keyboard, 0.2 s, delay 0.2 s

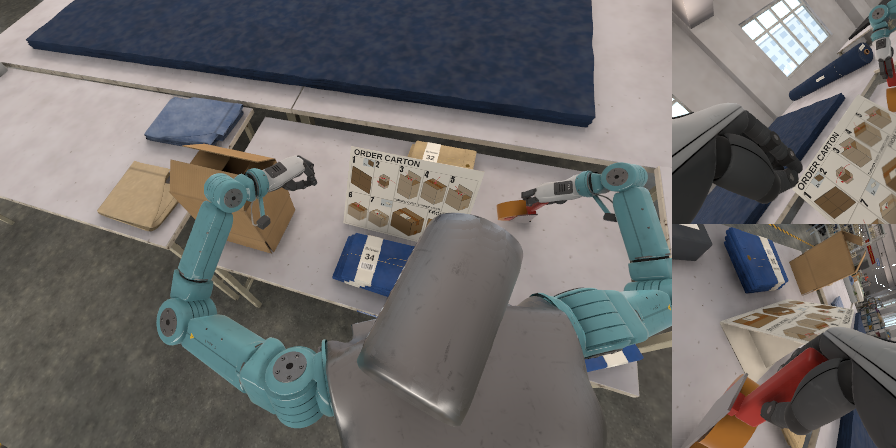R 495 866 530, 4 94 33, -99 0 12, 18, tips 17 31 124, 22 63 125, 5 65 126. L -135 654 496, 36 88 30, -67 47 -57, 0, tips 14 -43 122, 23 -50 125, 4 -50 125. Base. Camera 1850, -9 87 49, 99 11 0

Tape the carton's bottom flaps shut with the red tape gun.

R> d1 r14 w15 k4 j1 x17 thumb 1 3 -3 index -1 -3 -2 middle 0 -2 -1
